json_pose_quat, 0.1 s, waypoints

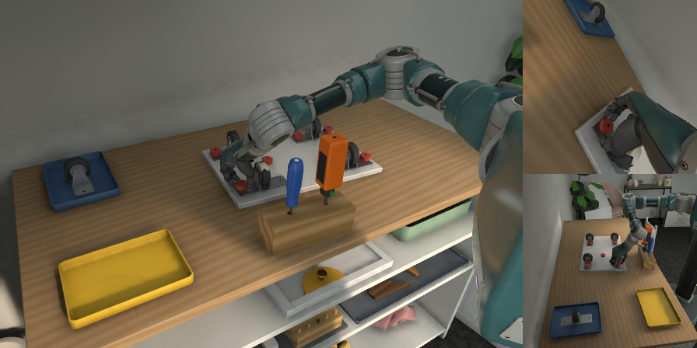R 553 -260 40, -8 -19 -98, 95 -32 -1, 32, tips 15 23 124, 24 71 126, 7 71 125, -10 40 65, -22 39 59. Base. Camera 232 443 557, 30 -79 -54, -93 -37 3
{"arm": {"position": [0.553, -0.260, 0.040], "rotation": [0.056, 0.807, 0.581, -0.088], "gripper": 0.032, "thumb": [0.015, 0.023, 0.124], "index": [0.024, 0.071, 0.126], "middle": [0.007, 0.071, 0.125], "ring": [-0.010, 0.040, 0.065], "little": [-0.022, 0.039, 0.059]}, "base": [0.000, 0.000, 0.000]}

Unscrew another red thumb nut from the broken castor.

{"arm": {"position": [0.554, -0.260, 0.040], "rotation": [0.046, 0.883, 0.457, -0.100], "gripper": 0.033, "thumb": [0.017, 0.023, 0.124], "index": [0.024, 0.070, 0.126], "middle": [0.006, 0.070, 0.125], "little": [-0.021, 0.039, 0.059]}, "base": [0.000, 0.000, -0.001]}
